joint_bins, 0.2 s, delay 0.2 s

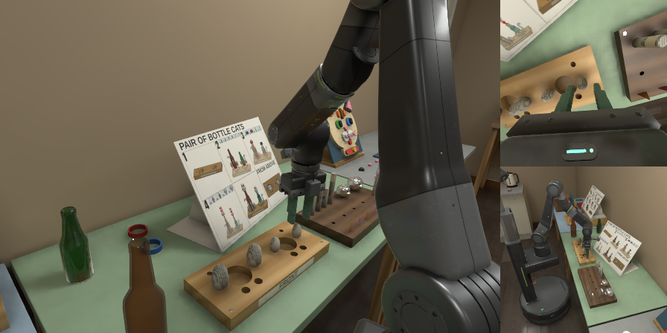R joints 33 31 101 1 48 -7, 374 -279 89, 1 0 -100, -45 -89 -1, 38. Torso joints 377. Base. Camera 124 390 483, 48 -80 -35, -85 -53 5

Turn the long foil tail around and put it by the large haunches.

147 131 111 128 142 137 89 128 128 128 128
